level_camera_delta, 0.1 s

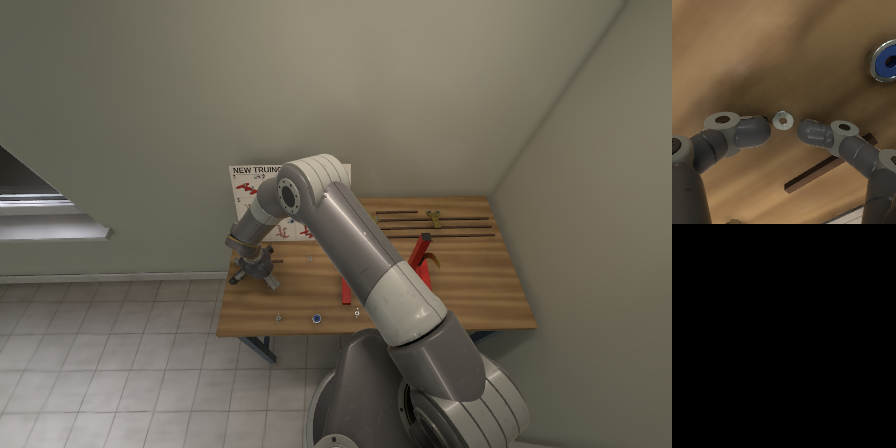R -254 970 409, 0 100 0, -72 1 69, 21, tips 0 -23 158, 30 125 157, 0 21 160, -30 125 157. Base. Camera 981, 0 83 55, 100 0 0

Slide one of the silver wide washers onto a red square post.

R500507500500500500494t500501500i500501500m500495500r500499500 B500500500
